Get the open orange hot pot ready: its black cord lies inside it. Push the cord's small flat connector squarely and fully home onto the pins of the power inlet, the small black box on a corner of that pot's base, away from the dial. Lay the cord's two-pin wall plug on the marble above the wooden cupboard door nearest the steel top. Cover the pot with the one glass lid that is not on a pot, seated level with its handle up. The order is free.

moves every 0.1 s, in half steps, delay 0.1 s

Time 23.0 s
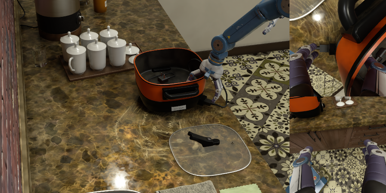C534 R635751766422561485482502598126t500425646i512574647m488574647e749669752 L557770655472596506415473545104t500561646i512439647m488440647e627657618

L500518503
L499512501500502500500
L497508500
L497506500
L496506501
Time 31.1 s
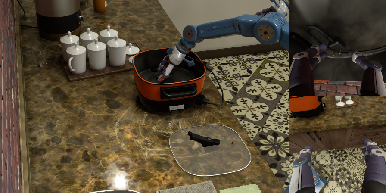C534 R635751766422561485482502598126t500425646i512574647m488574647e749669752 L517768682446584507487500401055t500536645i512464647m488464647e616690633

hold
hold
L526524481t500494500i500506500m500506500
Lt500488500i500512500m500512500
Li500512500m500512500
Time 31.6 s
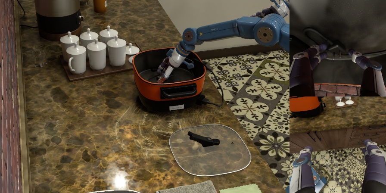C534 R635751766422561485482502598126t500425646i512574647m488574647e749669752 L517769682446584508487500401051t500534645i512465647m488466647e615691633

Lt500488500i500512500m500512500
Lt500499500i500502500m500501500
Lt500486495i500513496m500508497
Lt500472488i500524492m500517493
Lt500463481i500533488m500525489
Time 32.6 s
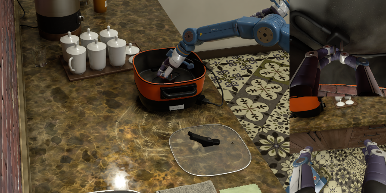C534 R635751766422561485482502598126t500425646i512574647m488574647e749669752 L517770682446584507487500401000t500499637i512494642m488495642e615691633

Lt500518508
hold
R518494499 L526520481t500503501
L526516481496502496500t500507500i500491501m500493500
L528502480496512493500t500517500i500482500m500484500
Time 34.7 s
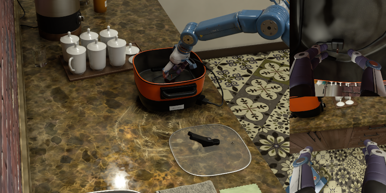C534 R635751766422561485482502598126t500425646i512574647m488574647e749669752 L527763680472591531427501432050t500534645i512467647m488468647e614679622

L515544489494494497500
L515544489
L514532492
L514518492
hold
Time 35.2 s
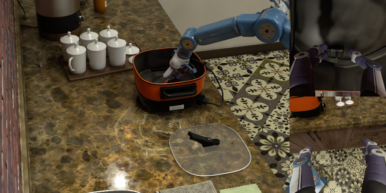C534 R635751766422561485482502598126t500425646i512574647m488574647e749669752 L527770679472592528429500430050t500534645i512467647m488468647e613683624

hold
Lt500494500i500506500m500506500
Lt500488500i500512500m500512500
Lm500512500
Lt500498500i500502500m500502500
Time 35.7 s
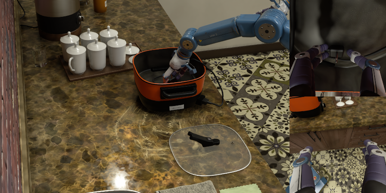C534 R635751766422561485482502598126t500425646i512574647m488574647e749669752 L527770679472592529429500430037t500527645i512472647m488474647e613683624

Lt500493498i500504499m500506498
Lt500484493i500510496m500513495
Lt500478491i500515495m500517494
Lm500517494
Lt500484495i500513497m500515496
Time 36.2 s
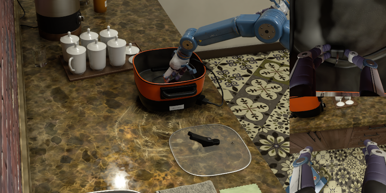C534 R635751766422561485482502598126t500425646i512574647m488574647e749669752 L527770679472592528429500430032t500524644i512475646m488475646e613683624

Lt500485495i500512497m500514496
hold
L516506491
L515486489
L513458485500498500500
L507428469500492506500
L505410449500486508500
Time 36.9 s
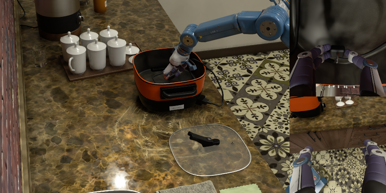C534 R635751766422561485482502598126t500425646i512574647m488574647e749669752 L527763678470591528429499429033t500525644i512475646m488475646e614680623

L503402427500482511500t500484495i500513497m500515496
L501400412499478514500
L494398408499474517500t500482494i500516495
L491396408501474518500t500480493i500519495m500514496
L484396409498474518500t500480492i500520494m500515495
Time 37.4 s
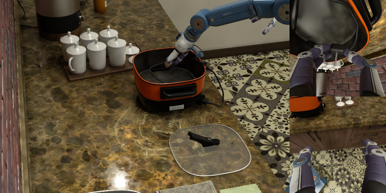C534 R635751766422561485482502598126t500425646i512574647m488574647e749669752 L525737658454586522445492417030t500523644i512474646m488478646e622658609

L474398407498474518500
L464402405498474518500i500520493
L459404402498474521500
L455408400498476521500
L455410398498474521500
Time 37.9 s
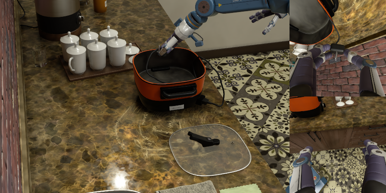C534 R635751766422561485482502598126t500425646i512574647m488574647e749669752 L516711635437577510466484407030t500523644i512474647m488478646e629649593

L459414393498472521500
L465418391498472521500
L468418385498472521500
L474418383498472521500
L482424383499470520500
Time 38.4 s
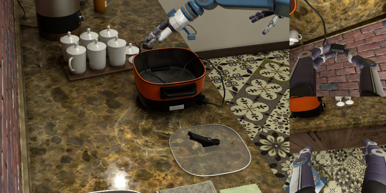C534 R635751766422561485482502598126t500425646i512574647m488574647e749669752 L503687604422563491494479402030t500523644i512474646m488478646e629649578

L487424379500468521500
L493430377500468521500
L500432375500468521500
L506434373500468521500
L510438372500468521500
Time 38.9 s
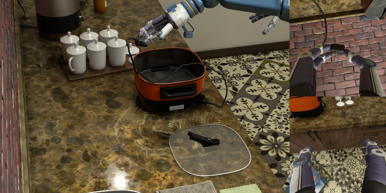C534 R635751766422561485482502598126t500425646i512574647m488574647e749669752 L500668572417548470525483405030t500523644i512474646m488478646e630651568

L517444371500468521500
L524446369500466521500
L530450370502466520500
L534456374502466520500
L542472377502466520500
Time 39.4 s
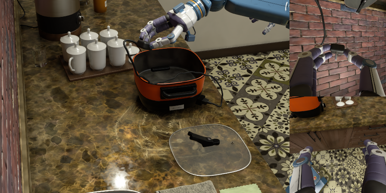C534 R635751766422561485482502598126t500425646i512574647m488574647e749669752 L503655541421535450551491414030t500523644i512474646m488478646e631653560

L544490392502468517500
L534500434502478509500
L518500475501490504500
hold
hold
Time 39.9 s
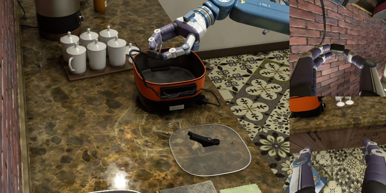C534 R635751766422561485482502598126t500425646i512574647m488574647e749669752 L509652523428529436566498425029t500523644i512474646m488478646e633656552

hold
hold
L512502492
hold
hold
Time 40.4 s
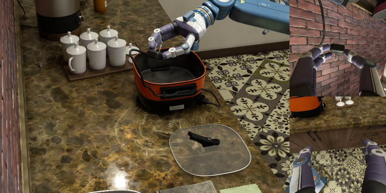C534 R635751766422561485482502598126t500425646i512574647m488574647e749669752 L509652523429529436566498425029t500523644i512474646m488478646e633656552

L511502498
hold
hold
L501516510501504499500
L490532528502510496500
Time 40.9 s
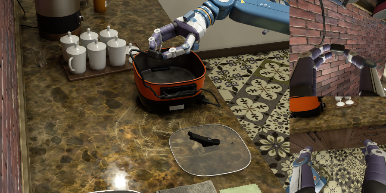C534 R635751766422561485482502598126t500425646i512574647m488574647e749669752 L509652523428529436566498425029t500523644i512474646m488478646e633656552

L478550544502518496500
L469564558504522496500
L463574569506526495500
L458580576505528493500
L457584580505530493500
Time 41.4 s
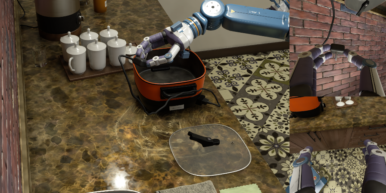C534 R635751766422561485482502598126t500425646i512574647m488574647e749669752 L498668539419534452550498414029t500523644i512474646m488478646e630658553

L457586583505530493500t500481493i500521493
L462588583506530492500
L469590585505528490500
L482592584505526490500
L493596585503522489500
